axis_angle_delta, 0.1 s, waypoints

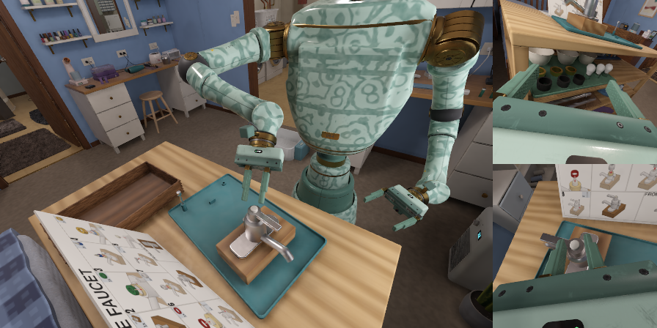R 554 -96 187, 77 16 -61, 20 -98 -1, 29. L 270 210 -26, 74 -67 -7, -67 -74 6, 110. Base. Camera 867 89 567, -67 -42 -61, -47 88 -8

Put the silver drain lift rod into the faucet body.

right position: -1.4 -8.0 -0.1; rotation: -0.15 0.69 -0.71 0.4
left position: 0.0 0.0 0.0
base: 0.0 0.0 0.0
